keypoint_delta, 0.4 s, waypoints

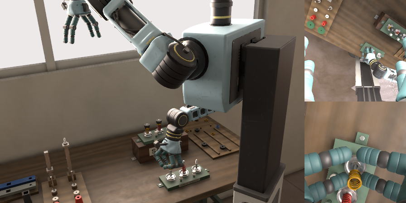R 18 703 990, -25 94 -22, -62 2 78, 4, tips 19 -11 107, 19 9 105, -19 13 109, -19 -15 108. L -274 171 1112, 0 100 0, 60 0 80, 112, tips 19 66 131, 19 -66 131, -19 -66 131, -19 66 131. Base. Camera 777, -2 37 93, 100 5 0

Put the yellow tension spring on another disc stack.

R500535500503499496497499504t500499501i500501500m500496497r500504497 L500500500 B500500500
